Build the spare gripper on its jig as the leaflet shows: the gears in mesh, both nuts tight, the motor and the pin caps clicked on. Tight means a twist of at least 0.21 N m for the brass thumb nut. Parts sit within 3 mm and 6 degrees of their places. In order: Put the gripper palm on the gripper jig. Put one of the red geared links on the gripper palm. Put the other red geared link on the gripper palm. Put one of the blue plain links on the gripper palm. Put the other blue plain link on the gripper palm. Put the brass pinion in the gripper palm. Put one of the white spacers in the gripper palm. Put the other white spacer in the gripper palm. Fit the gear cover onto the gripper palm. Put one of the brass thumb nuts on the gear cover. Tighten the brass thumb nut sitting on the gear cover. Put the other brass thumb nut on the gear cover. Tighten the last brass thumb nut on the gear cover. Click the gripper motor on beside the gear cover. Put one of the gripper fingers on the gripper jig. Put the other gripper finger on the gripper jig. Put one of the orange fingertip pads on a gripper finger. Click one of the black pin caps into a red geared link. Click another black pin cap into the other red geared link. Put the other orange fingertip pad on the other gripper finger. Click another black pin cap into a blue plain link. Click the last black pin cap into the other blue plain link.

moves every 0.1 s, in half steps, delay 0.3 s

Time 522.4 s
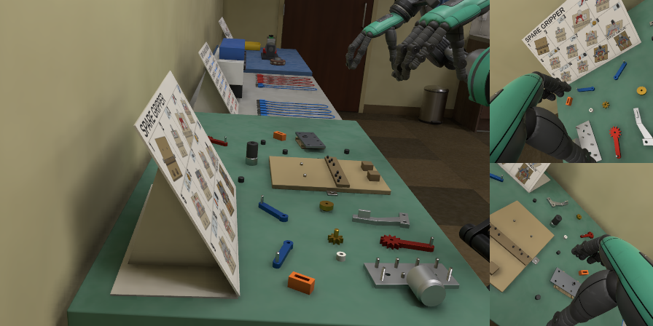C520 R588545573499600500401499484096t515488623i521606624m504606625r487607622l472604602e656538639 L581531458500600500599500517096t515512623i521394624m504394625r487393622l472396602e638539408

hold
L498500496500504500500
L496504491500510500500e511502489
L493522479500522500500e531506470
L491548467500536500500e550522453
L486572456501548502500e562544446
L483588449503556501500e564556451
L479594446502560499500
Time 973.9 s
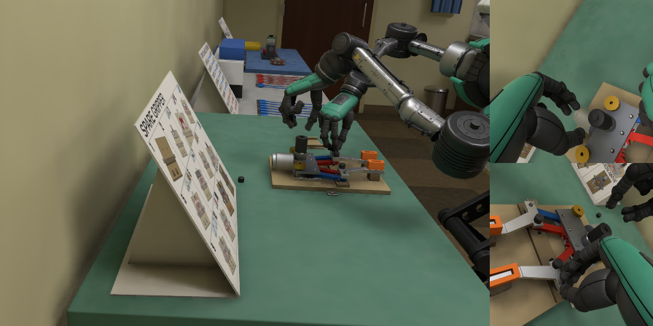C520 R565595554501600498422499437005t516536624i524554625m506559625r490543556l478542551e624535644 L538578535500600500586500449025t515473624i524433625m506433625r490460566l479461560e602562457

R500504500
R500508500
R501508497
R502508499
R502508499
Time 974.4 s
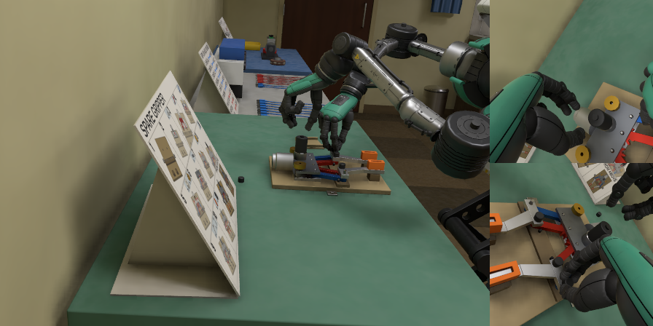C520 R565596554501600498422499437005t516536624i524554625m506559625r490543556l478542551e624535644 L538578535500600500586500449025t515473624i524433625m506433625r490460566l479461560e602562457

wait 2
R502502499
R502498499
R500494500
R500492500
hold
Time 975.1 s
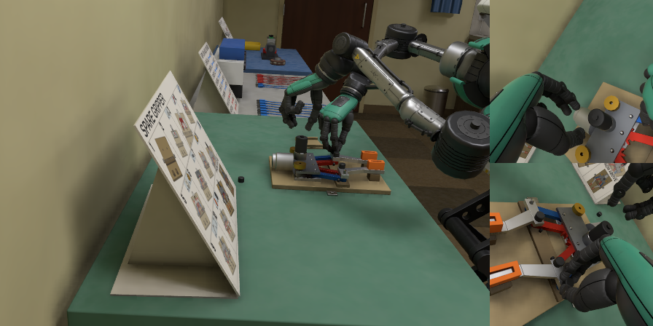C520 R565596554501600497422499437004t516536624i524553625m506559625r490543556l478542551e624536644 L538578535500600500586500449025t515473624i524433625m506433625r490460566l479461560e602562457

hold
R502496499
hold
R503498501t500509497i499498499m499494498 L499500498
R503502501t500503499i500499499m500498499 L489498494500492500500
R502506499t500499500i500501500m500500499 L472502486500482500500
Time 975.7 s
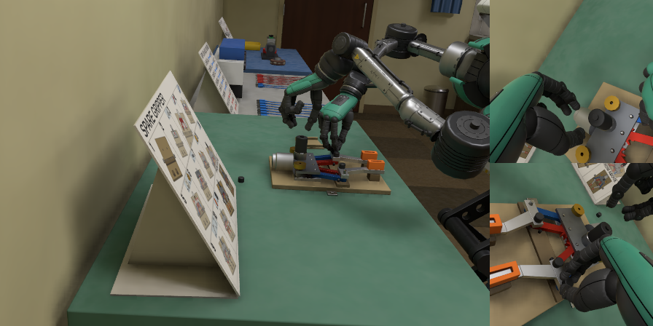C520 R565595554501600498422499437005t516537624i524554625m506559625r490543556l478542551e624535644 L538578535500600500586500449025t515473624i524433625m506433625r490460566l479461560e602562457

R502506499t500498500m501501500 L444518474500468500500
R500502500t500498500i500502500m500502500 L419540462500454500500
R500496500t500498500i500502500m500502500 L401554455500444500500
R500488500t500495500i500507500m500505500r500499501l500499501 L396560453500440500500e487494547
R501476502500496500500i500509500r500499502l500500503e505486502 L406556457500444500500e487490553
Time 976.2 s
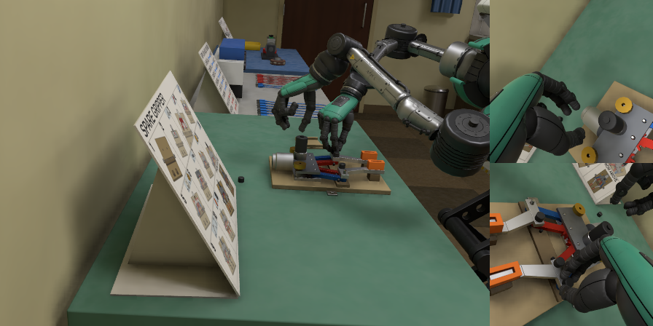C520 R565596554501600498422499437008t516535624i524555625m506560625r490543556l478542551e624536644 L531579532500600500592500461025t515473624i524433625m506433625r490460566l479461560e601561458

R500462504500490500500i500506500m500502500r500498506l500499504 L424550464499452503500e490492554
R496446510501476502500r500499504l501497504 L451542477499466503500
R494436516503464501500r500497504l501498505 L475536487499480503500
R491436519503462501500r500499505 L491524495
R492444518502464499500
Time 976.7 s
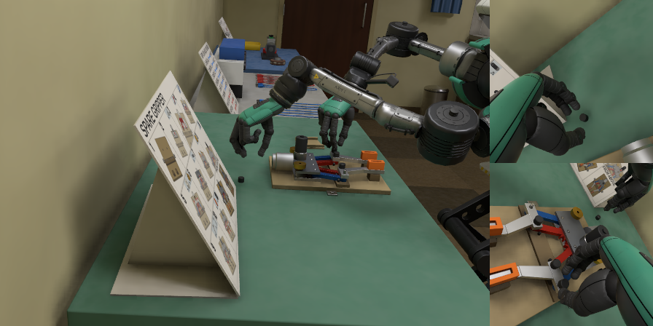C520 R565592554501600498424499435020t515530624i524564625m507565625r490542558l478541554e625534644 L508594521501600500600499508025t515473624i524433625m506433625r490460566l479461560e598560471

R495468515502474499500l500500502
R498490510500484500500 L500498500
R497500503r500500501
R498500501500498500500
hold
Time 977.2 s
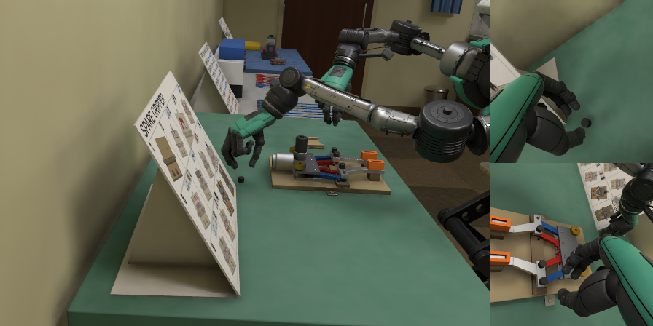C520 R563578559500600500447500415020t516530624i524564625m506565625r490540565l478539559e627533646 L504599519500600500599500517025t515473624i524433625m506433625r490460566l479461560e598561474

hold
L500520500500498500500
L500538500
L500544500
L499534498
